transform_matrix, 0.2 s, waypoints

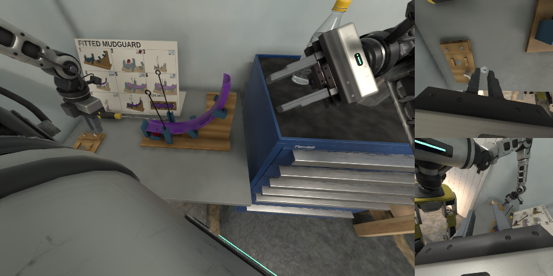R 344 45 1112, -70 66 -26, 44 69 57, 40. L 191 546 874, -17 4 -98, 16 -99 -7, 18. Base. Head 31 53. Camera 103 39 1262, 52 32 -80, 52 -85 0
right matrix: -0.563 0.435 -0.703 0.344 -0.289 0.693 0.660 0.045 0.774 0.575 -0.264 1.112; gripper: 0.040
left matrix: 0.973 0.155 -0.168 0.191 0.164 -0.986 0.042 0.546 -0.159 -0.068 -0.985 0.874; gripper: 0.018
base: 0.000 0.000 0.000
head: 0.549 0.922

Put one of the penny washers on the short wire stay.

right matrix: -0.563 0.435 -0.703 0.344 -0.290 0.692 0.661 0.045 0.774 0.576 -0.264 1.112
left matrix: 0.911 0.392 -0.125 0.214 0.394 -0.919 -0.006 0.523 -0.117 -0.044 -0.992 0.875; gripper: 0.012
